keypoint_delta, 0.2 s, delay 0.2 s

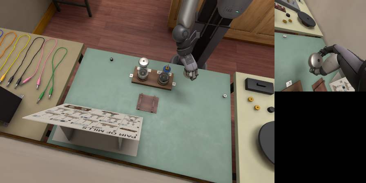R 262 673 403, 16 99 0, 37 -6 -93, 48, tips 13 8 104, 20 69 106, 5 69 105, -8 32 49. Base. Camera 897, 1 91 41, 100 -2 0

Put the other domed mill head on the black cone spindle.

R436487558462499484461507516t502523496i499488499m500489498r500500500
